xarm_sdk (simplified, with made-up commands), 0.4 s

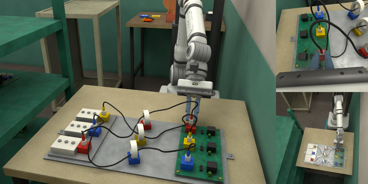R 598 73 62, 65 0 -76, 0 -100 0, 13. Base. Camera 1337 72 519, -87 -21 -45, -23 97 0
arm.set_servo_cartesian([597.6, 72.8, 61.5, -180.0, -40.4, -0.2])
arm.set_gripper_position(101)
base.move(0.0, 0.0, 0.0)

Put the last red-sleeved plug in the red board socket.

arm.set_servo_cartesian([598.4, 73.4, 43.6, -179.9, -38.7, -0.5])
arm.set_gripper_position(0)
base.move(-0.1, 0.0, 0.0)
